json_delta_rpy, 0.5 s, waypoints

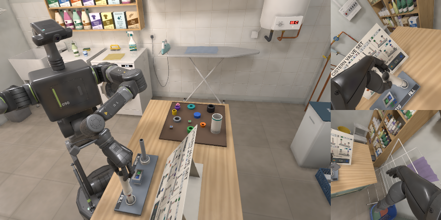R 544 -272 1318, 0 0 -100, 100 0 0, 96, tips 15 -12 123, 21 106 124, 4 106 125, -13 107 122, -28 104 102. L 597 18 1054, 2 -1 -100, -91 -41 -1, 24, tips 14 -26 124, 24 -64 125, 6 -65 125, -10 -43 56, -22 -42 51. Base. Camera 1071 -82 1654, -68 46 -57, 59 80 -6

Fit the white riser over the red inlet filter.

{"right": {"position": {"x": -0.1, "y": 0.6, "z": 0.1}, "rotation": {"roll": -0.1, "pitch": 0.0, "yaw": 0.0}}, "left": {"position": {"x": 0.6, "y": 2.1, "z": -33.0}, "rotation": {"roll": -1.3, "pitch": -0.6, "yaw": 0.0}, "grip": 0.09, "thumb": {"thumb_x": 1.9, "thumb_y": -14.1, "thumb_z": -3.1}, "index": {"index_x": -1.5, "index_y": 8.6, "index_z": -2.6}, "middle": {"middle_x": 0.1, "middle_y": 5.2, "middle_z": -1.9}, "ring": {"ring_x": 0.1, "ring_y": 0.4, "ring_z": 0.0}, "little": {"little_x": 0.7, "little_y": 0.8, "little_z": 0.8}}}
